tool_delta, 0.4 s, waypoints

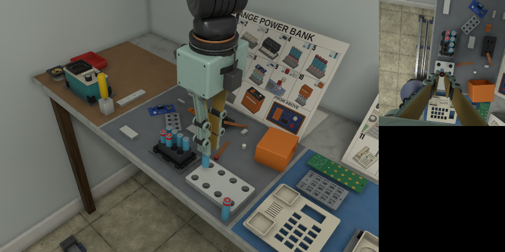R 51 504 553, 2 100 -1, 69 -1 73, 17. Camera 643, 1 64 77, 100 -1 0

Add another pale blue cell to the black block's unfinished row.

R591496504501502500493
